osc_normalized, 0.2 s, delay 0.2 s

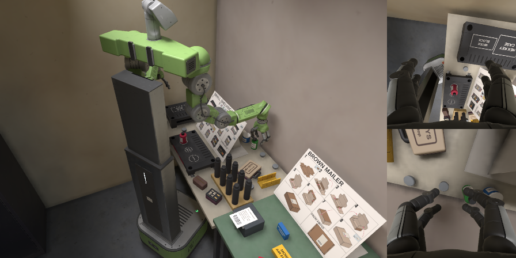R 492 -402 866, 5 -2 -100, 25 97 -1, 45, tips 19 -30 147, 18 31 147, -18 30 146, -18 -30 147. L 385 371 1050, 0 0 -100, 91 -43 0, 126, tips 18 74 147, 18 -74 147, -18 -74 147, -18 74 147. Base. Camera -826 -866 2022, 62 48 -62, 59 -81 -3

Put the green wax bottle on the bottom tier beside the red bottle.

[0.122, 0.152, 0.002, 0.013, -0.010, -0.133, 0.27, 0.000, 0.000, 0.000, 0.000, 0.000, 0.000, 0.000, 0.000, 0.000, 0.000, 0.000, 0.000, 0.002, 0.001, -0.001, 0.000, 0.000, 0.000, -1.00, 0.000, 0.000, 0.000, 0.000, 0.000, 0.000, 0.000, 0.000, 0.000, 0.000, 0.000, 0.000, 0.000, 0.000, 0.000]
